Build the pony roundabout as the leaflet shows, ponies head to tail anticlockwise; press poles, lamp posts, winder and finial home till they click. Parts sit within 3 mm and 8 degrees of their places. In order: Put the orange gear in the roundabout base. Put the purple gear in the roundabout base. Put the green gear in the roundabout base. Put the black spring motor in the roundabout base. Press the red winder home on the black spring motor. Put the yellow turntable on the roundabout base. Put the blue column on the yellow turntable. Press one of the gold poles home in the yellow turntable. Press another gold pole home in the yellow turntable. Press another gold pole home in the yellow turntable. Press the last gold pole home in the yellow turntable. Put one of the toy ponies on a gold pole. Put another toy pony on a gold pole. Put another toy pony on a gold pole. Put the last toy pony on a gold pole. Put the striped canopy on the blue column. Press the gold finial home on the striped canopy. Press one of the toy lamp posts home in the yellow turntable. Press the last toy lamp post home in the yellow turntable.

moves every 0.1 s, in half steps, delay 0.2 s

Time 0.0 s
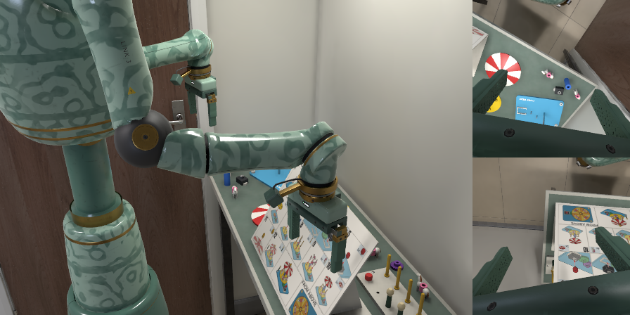C528 R526648427500600500446500584110e456580414 L464640577500600500446500584110e396586551

hold
R503496510501492498500 L499498508502500501500
R508492523501480496500 L497494518504502500500
R514486546500460494500 L500488532507510498500
R519478572497438490500 L504478545511518498500
R519472589496422488500 L512466541516532498500
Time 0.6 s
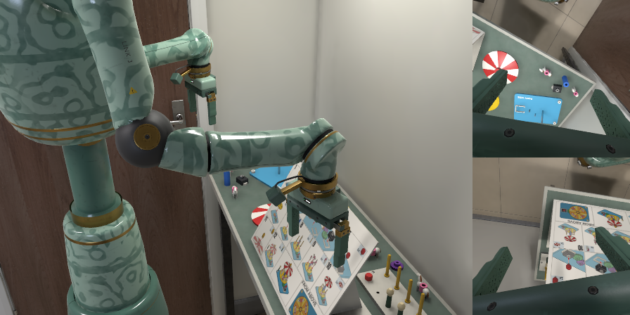C528 R528647431502600501437501578110e457580414 L464639580500600503448498585110e396586552

R514466596499414487500 L521458523517550496500
R507460597500414485500 L526450504517562496500
R503456596498416482500 L528444489517568496500
R498452594498418482500e517496507 L526442484519570497500
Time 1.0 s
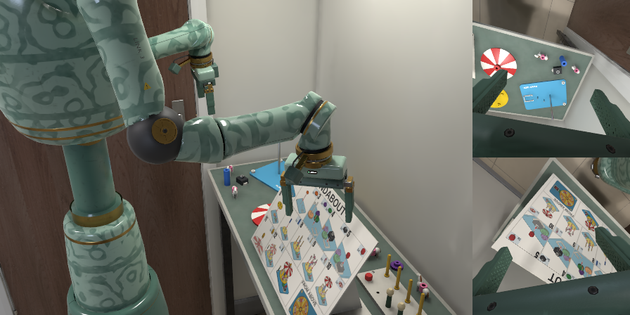C528 R531641450511599502405510528110e461579415 L468631587505599513475488596110e395585558

R493448594497420481500e519496507 L520440488522568498500
R490446593497422480500e522494504 L513438494526566499500
R486444591498422478500e522492504 L508436501527566502500
R482442590499424476500e524492505 L504436501528564505500
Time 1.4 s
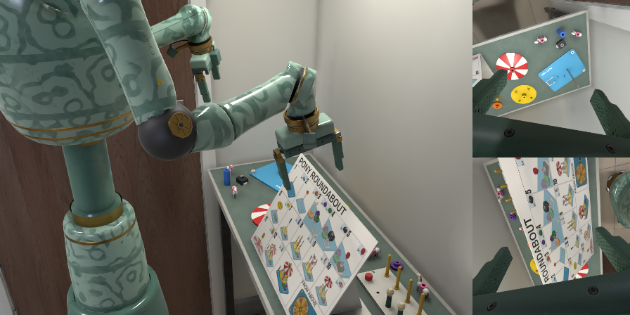C528 R531630471522597510409524467110e465578416 L473618584517596524526473593110e394584563

R479440586497424475500e528492506 L499438502532564506500
R477438586498426473500e529492509 L497442503533564509500e490484554
R475436585496426471500e527490513 L495446502532562511500
R474436584495428468500 L490452503534560513500
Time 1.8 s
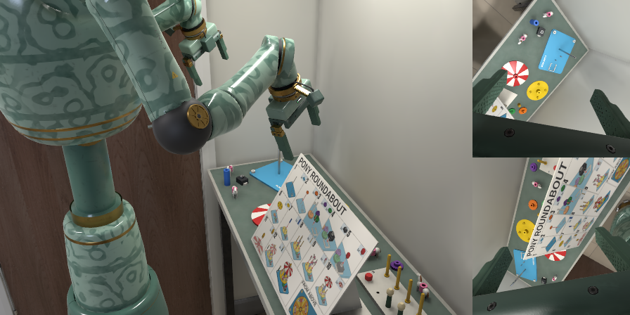C528 R527617491530593523449536422110e471577418 L473604584528589535567456560110e391583572

R473436586496428466500 L489456502535560516500
R471436585497428464500 L487462501536560518500
R472436583496430460500 L486466503537558521500
R471438585497432458500e531490536 L486472503536556523500
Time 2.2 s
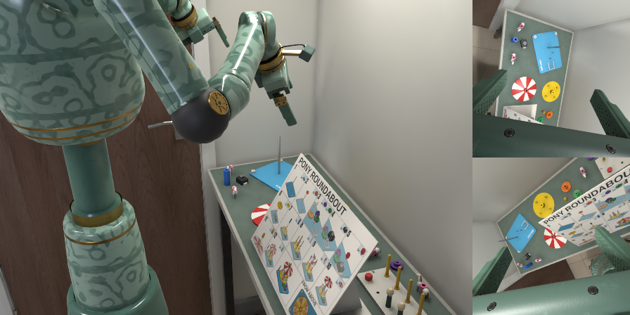C528 R521603510536585538508538408110e478574422 L471593585537583542589455510110e389578584

R472440588495434457500e530490544 L486476503535556525500
R473442586493438457500e532488549 L486480503535554526500
R474444582494442455500e532484549 L488484504534550528500
R480456567496452462500e527484541 L490488503527540524500
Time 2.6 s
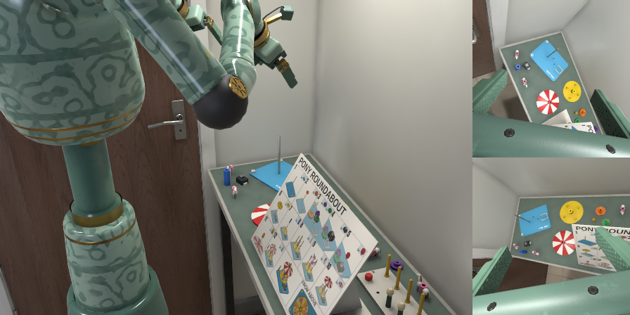C528 R515589529539575554562522425110e486572430 L468587585543577548588476460110e387571594

R486470546497468475500 L493492502518528515500
R491484524499482487500 L496496499510516508500
R496492509 L498496499
hold
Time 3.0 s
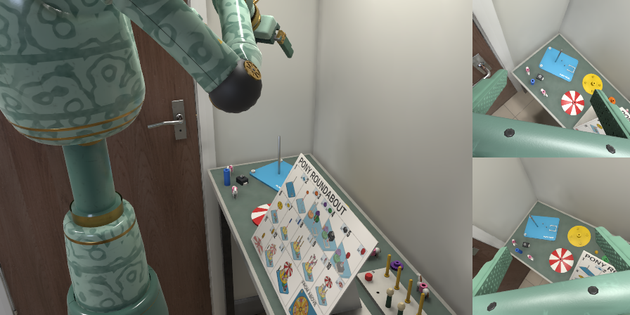C528 R511581542538568563585501448110e492568439 L466585586544574550576499435110e387566600

hold
hold
B501500496
B505500486
B510501473
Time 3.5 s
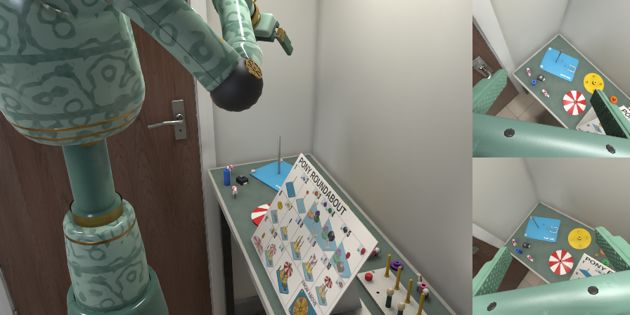C528 R511580543538567564586500449110e492568440 L466585586545574550575500434110e387566601

B515501461
B520500450
B523500440
B525500433
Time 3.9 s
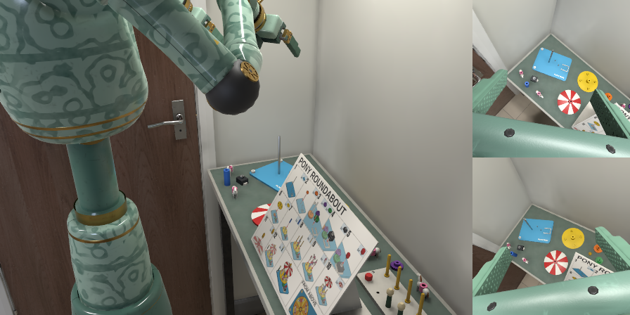C528 R517580537543567561582500443110e491568435 L475584583548574547570499429110e399566604

B527500430
B528500429
B527501430
B525501433
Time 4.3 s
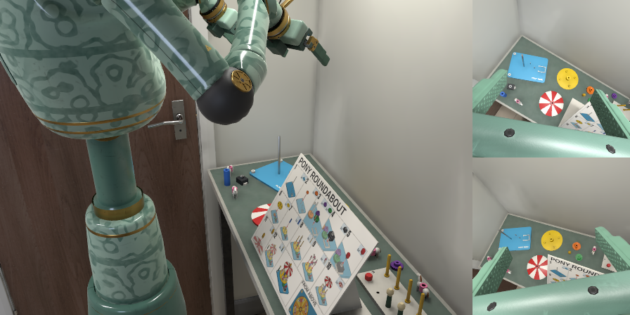C528 R533580519554567551569500428110e487568424 L502585572557574536554499416110e430566608

B523500439
B520500449
B515500460
B510500472
